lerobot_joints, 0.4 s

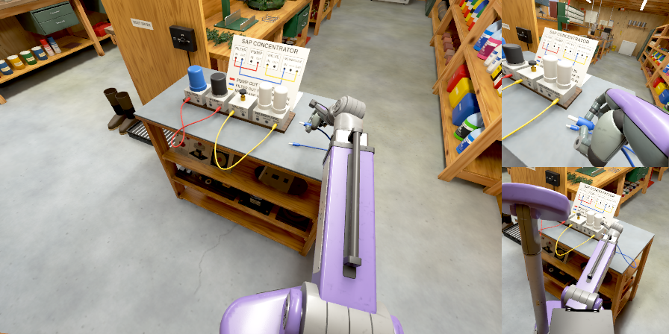R joints 23 102 27 20 -62 11, 653 -159 1035, 21 39 -90, 88 -48 0, 0, tips 18 35 105, 19 58 103, 7 33 70, -8 29 65, -17 31 56. Torso joints 607. Base. Camera 32 158 1583, 64 -11 -76, -16 -99 0
{"j1.pos": 23.3, "j2.pos": 101.6, "j3.pos": 26.9, "j4.pos": 19.8, "j5.pos": -61.7, "j6.pos": 11.1, "grip.pos": 0, "thumb_x.pos": 18.4, "thumb_y.pos": 35.0, "thumb_z.pos": 104.8, "index_x.pos": 19.1, "index_y.pos": 57.8, "index_z.pos": 103.0, "middle_x.pos": 7.1, "middle_y.pos": 32.6, "middle_z.pos": 70.0, "ring_x.pos": -7.8, "ring_y.pos": 28.5, "ring_z.pos": 64.6, "little_x.pos": -16.6, "little_y.pos": 30.7, "little_z.pos": 56.3, "t1.pos": 606.5, "forward.pos": 0.0, "left.pos": 0.0, "turn_left.pos": 0.0}

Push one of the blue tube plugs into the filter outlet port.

{"j1.pos": 22.6, "j2.pos": 102.2, "j3.pos": 23.5, "j4.pos": 17.7, "j5.pos": -61.4, "j6.pos": 13.9, "grip.pos": 0, "thumb_x.pos": 18.4, "thumb_y.pos": 45.1, "thumb_z.pos": 97.8, "index_x.pos": 21.1, "index_y.pos": 47.8, "index_z.pos": 97.0, "middle_x.pos": 7.1, "middle_y.pos": 32.6, "middle_z.pos": 69.0, "ring_x.pos": -7.8, "ring_y.pos": 28.5, "ring_z.pos": 61.6, "little_x.pos": -16.6, "little_y.pos": 30.7, "little_z.pos": 55.3, "t1.pos": 606.5, "forward.pos": -0.1, "left.pos": -0.2, "turn_left.pos": 0.0}
